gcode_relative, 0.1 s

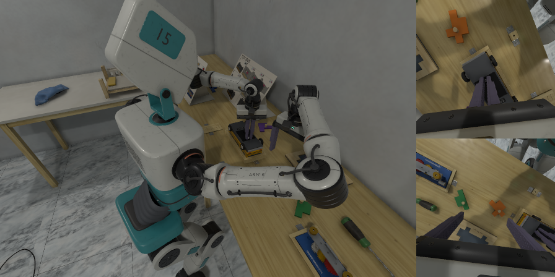R 399 -299 934, 0 0 -100, 0 100 0, 128. L 457 -55 850, 0 0 -100, -76 66 0, 8. Base. Camera -156 -571 1506, 44 62 -65, 79 -61 -5

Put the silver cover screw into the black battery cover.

T2 G91 G1 X-0.7 Y-0.8 Z-0.1 A0.2 B0.1 C-12.5 S0.0
